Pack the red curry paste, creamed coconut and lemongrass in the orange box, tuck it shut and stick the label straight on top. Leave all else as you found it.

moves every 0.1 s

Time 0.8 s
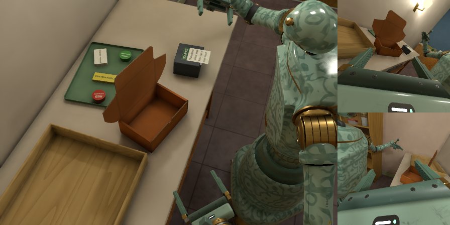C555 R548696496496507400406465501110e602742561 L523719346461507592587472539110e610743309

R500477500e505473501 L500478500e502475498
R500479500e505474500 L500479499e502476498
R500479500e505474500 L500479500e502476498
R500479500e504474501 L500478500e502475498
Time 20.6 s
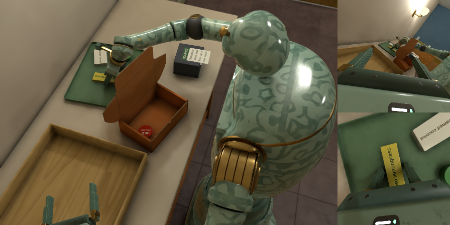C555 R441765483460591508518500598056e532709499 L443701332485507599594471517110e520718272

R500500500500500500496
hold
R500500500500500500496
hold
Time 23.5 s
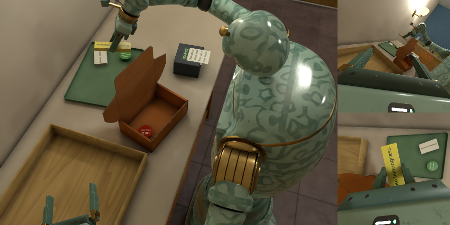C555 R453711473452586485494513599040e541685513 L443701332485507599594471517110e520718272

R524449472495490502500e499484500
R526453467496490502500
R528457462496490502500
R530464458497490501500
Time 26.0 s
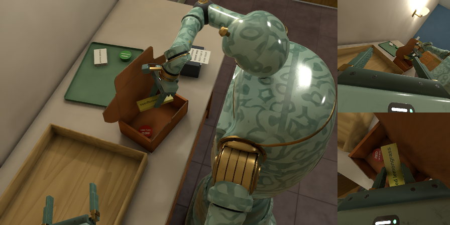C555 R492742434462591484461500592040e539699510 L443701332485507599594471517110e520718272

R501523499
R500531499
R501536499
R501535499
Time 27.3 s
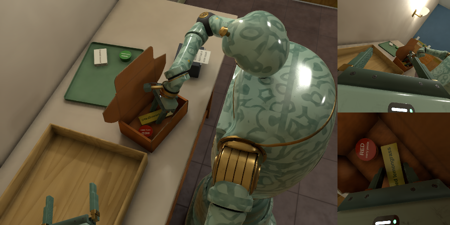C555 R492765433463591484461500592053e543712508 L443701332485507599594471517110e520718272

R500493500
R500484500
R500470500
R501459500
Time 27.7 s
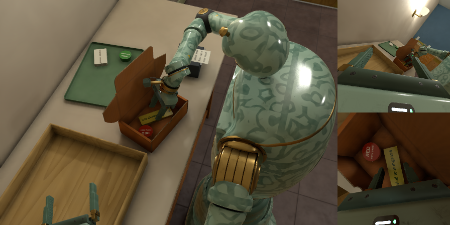C555 R492759433463591484461500592053e542709508 L443701332485507599594471517110e520718272

R505453501499499499500
R511451503498497497500
R521451507496495493500
R530452511495493490500
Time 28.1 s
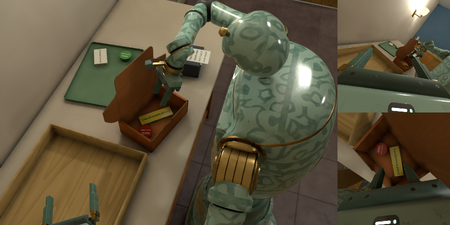C555 R496738435467592480458505591053e542698512 L443701332485507599594471517110e520718272

R533452516494491488500
R531452522494490488500
R523454530493490488500
R513457537493492488500
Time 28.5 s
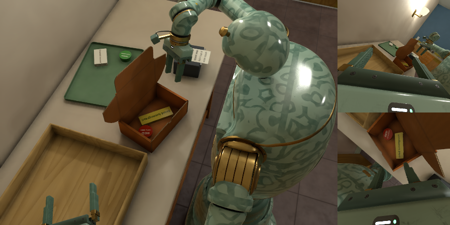C555 R509716446488594467448522582053e552687520 L443700332485507599594471517110e520718272

R501462544494493489500
R490468548495494492500
R479476549495497494500
R471484550496499496500
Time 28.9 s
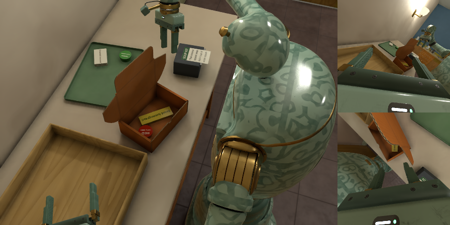C555 R504704466501591460446534577053e560680524 L443700332485507599594471517110e520718272

R464493550
R460499548500502500500
R456505546501504502500
R453510544501505504540
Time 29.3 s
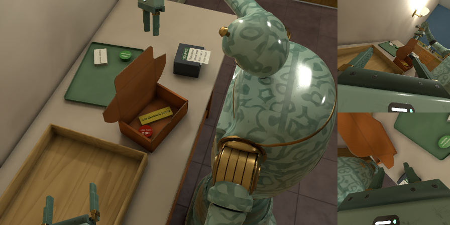C555 R489703483500591458447536577053e556676522 L443701332484507599594471517110e520718272

R451516542502506505540
R451520539503507506540
R450525536504509508521
R450529533504510509500
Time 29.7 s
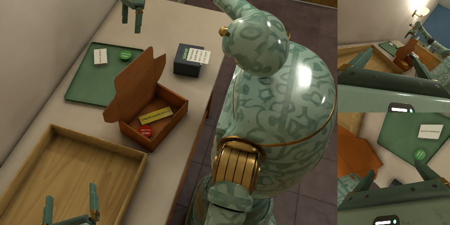C555 R467712501487592462453528584110e546677517 L443701332484507599594471517110e520718272

R450535530505512510500
R450539526506513511500
R452543521507515512500
R455546517508516513500
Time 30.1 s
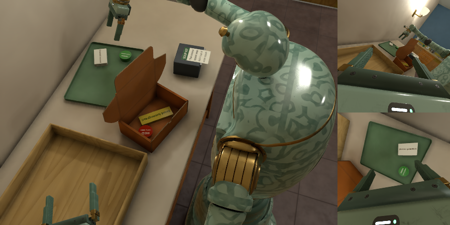C555 R446729511467591473466515593110e535684509 L443701332485507599594471517110e520718272

R460548513508517513500
R466546508508516513500
R475536504506512511500
R484524502504508508500
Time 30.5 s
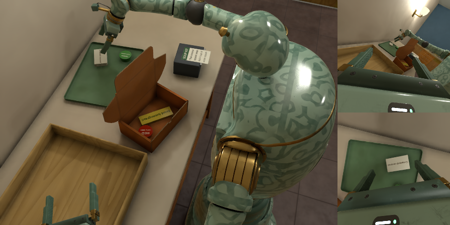C555 R434744513451586488481503598110e532695505 L443701332485507599594471517110e520718272

R493513501503505504500
R498505501
hold
hold
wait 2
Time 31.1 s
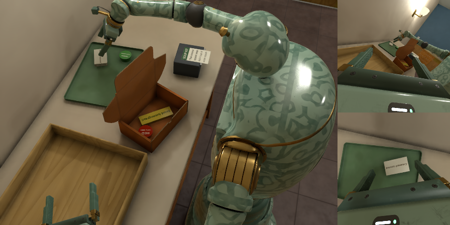C555 R432747513448585492486500599110e532698504 L443701332485507599594471517110e520718272

R501500500
R501501501
hold
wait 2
R500504499
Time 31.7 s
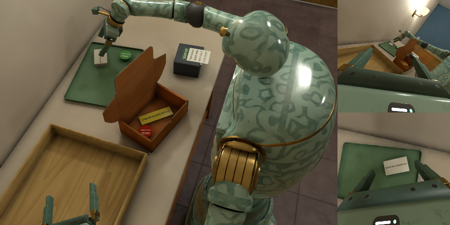C555 R433747514448585492486500599110e532698504 L443701332485507599594471517110e520718272

R498509499
R496517500
R495522500500500500496
R495525500
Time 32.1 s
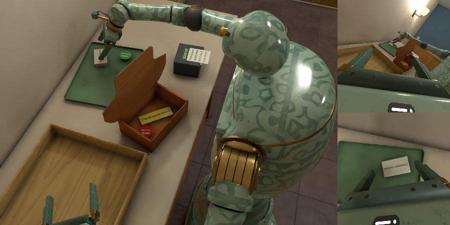C555 R431753513448585492486500599110e530700501 L443701332485507599594471517110e520718272

R495523499
R496520499
R497517499
R498511500
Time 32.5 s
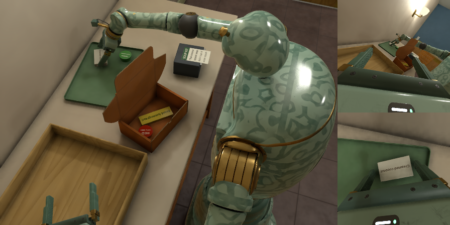C555 R429763513448585492485500599106e525703494 L443701332485507599594471517110e520718272

R499506500
hold
R500501500
R500500500
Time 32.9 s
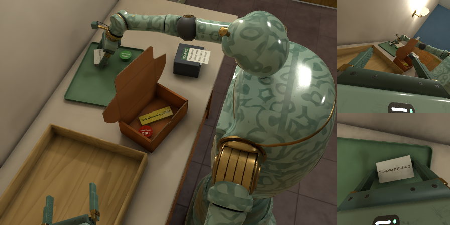C555 R429765513448585492486500599106e523703491 L443700332485507599594471517110e520718272

R500500500500500500496
hold
hold
R500499500500500500496
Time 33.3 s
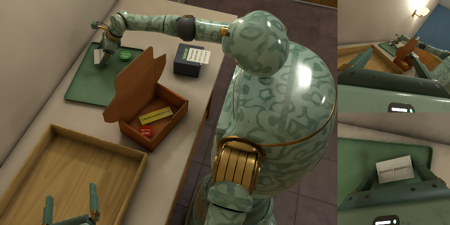C555 R429765513448585492485500599102e523703490 L443701332485507599594471517110e520718272

hold
R500499500500500500496
R501500500
R501500500500500500496
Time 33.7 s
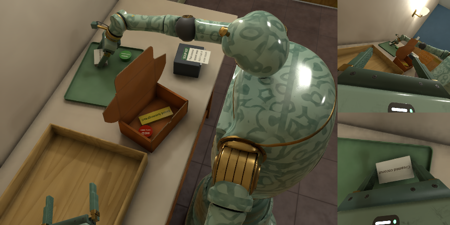C555 R429765513448585492485500599094e523702490 L443701332485507599594471517110e520718272

R501500500
R501500500500500500496
hold
R500500500500500500496
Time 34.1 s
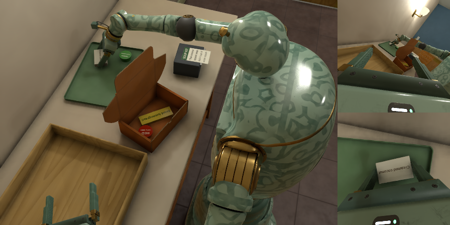C555 R429765513448585492485500599090e523703491 L443701332485507599594471517110e520718272

hold
hold
hold
R501495500
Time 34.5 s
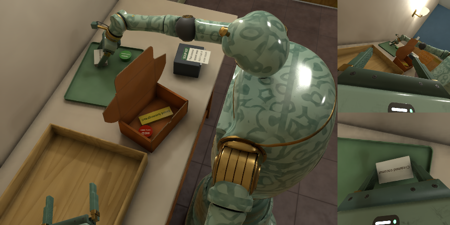C555 R429765513448585492485500599090e523702490 L443701332485507599594471517110e520718272

R501488500
R504476504502501499500
R508466507506503497500
R517458511510505493500
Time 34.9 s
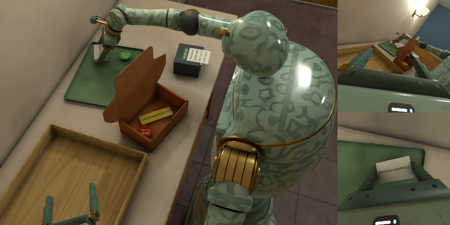C555 R430758514449586495487498599090e528700498 L443701332485507599594471517110e520718272

R526455513514506490500
R535454510515508489500e520472527
R540455504514509489500
R543456497512508490500
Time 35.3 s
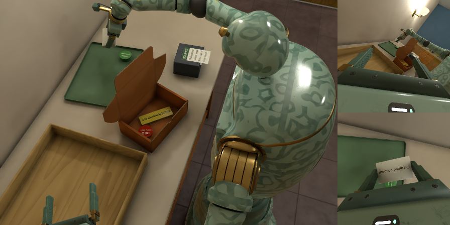C555 R443738519463591520497477597090e536688510 L443701332485507599594471517110e520718272

R545458490510508491500
R546461484508508492500
R546464480506508493500
R546467476505507494500
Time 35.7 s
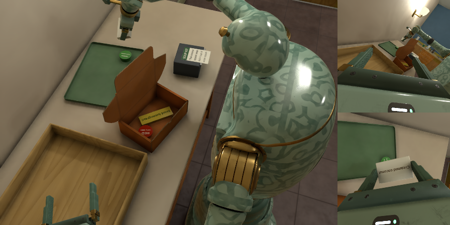C555 R460723514474590534504466594090e545676516 L443701332485507599594471517110e520718272

R546469473504507495500
R545471469502507495500
R544474466501508496500
R543478463500508498500e507474497
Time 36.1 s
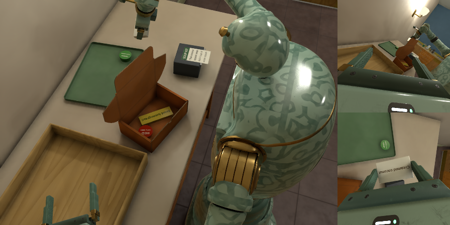C555 R478711502483590540511461591090e550665517 L443700332485507599594471517110e520718272

R542481460500508500500e505474495
R540485456498508501500e502476493
R538491453497509502500e495485492
R532498451496509503500e487491489
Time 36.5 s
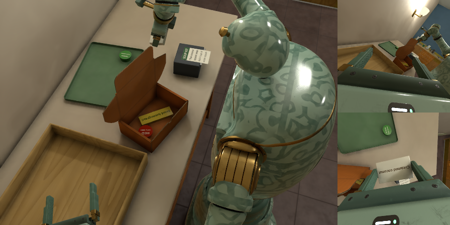C555 R497703482486590542525463589090e551656515 L443700332485507599594471517110e520718272

R527506448495509506500e480496486
R520515447495509508500e471507484
R512523448494509510500e465514480
R501532451493509511500e462518476
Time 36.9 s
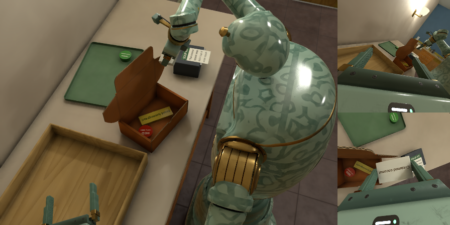C555 R506709461481590538541472587090e540658508 L443701332485507599594471517110e520718272

R493537455493508512500e463522473
R485542460494508513500e466523474
R479545465494507514500e471518473
R476544470494506513500e476512472
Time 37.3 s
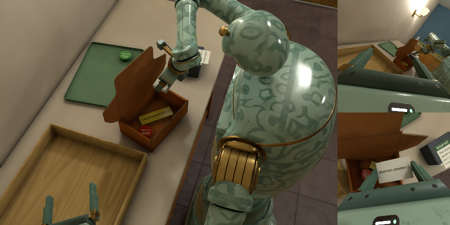C555 R500726445468588534555488583090e526666497 L443700332485507599594471517110e520717272

R477541476495505512500e480508474
R481531483497503509500e485504477
R487520488498501506500e490502483
R494509493e495500491
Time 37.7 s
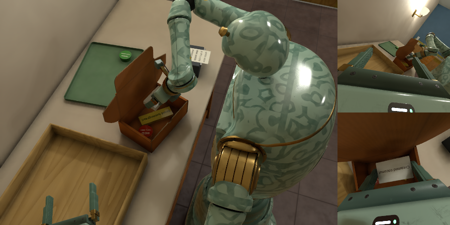C555 R493740437458585532560499580090e519668488 L443701332485507599594471517110e520718272

R498503498499500501500e499498498
Re500499499
R500499500
hold
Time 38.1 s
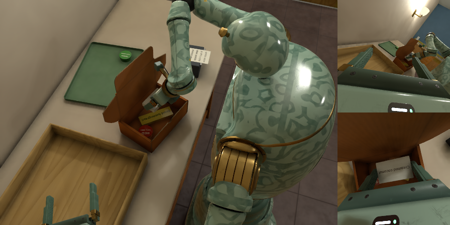C555 R492741437457585532560500580090e519668487 L443701332485507599594471517110e520718272

hold
hold
R501505500
R501511500e498502496
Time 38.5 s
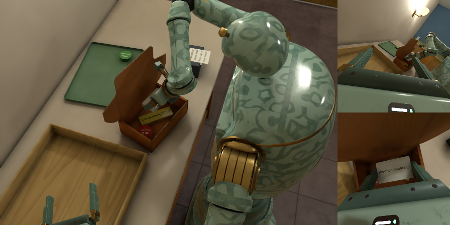C555 R492741437457585532560500580090e519669487 L443700332485507599594471517110e520718272

R500520500e496504493
R500527500e494506489
R500531500500501500500e493510489
R500529500e494514491
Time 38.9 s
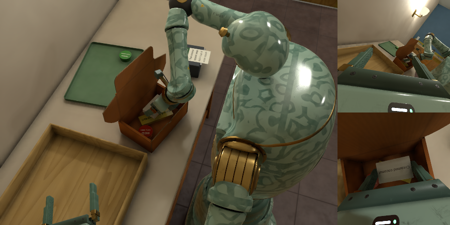C555 R492753437458585532560500580090e516671483 L443701332485507599594471517110e520718272

R501524500e496515495
R501517500
R501510500
R501505500500500500515
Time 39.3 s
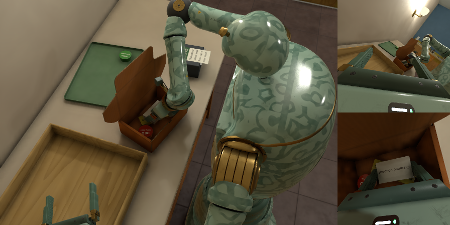C555 R492761437458585532561500580090e515676481 L443701332485507599594471517110e520718272

R500502500
hold
hold
hold
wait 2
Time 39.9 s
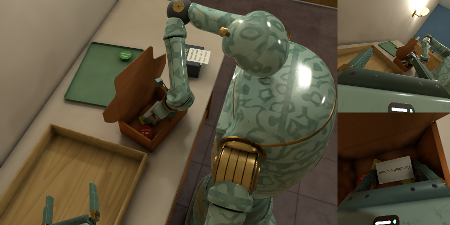C555 R492761437458585532561500580105e515677481 L443701332485507599594471517110e520718272

R501493500
R501484500
R501471500
R501461501500499500500
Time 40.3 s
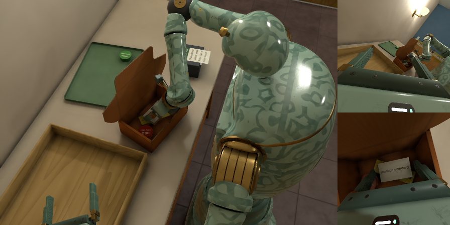C555 R492757437458585532561500580105e516672482 L443701332485507599594471517110e520718272

R503457503
R505458506
R505468507
R505480506
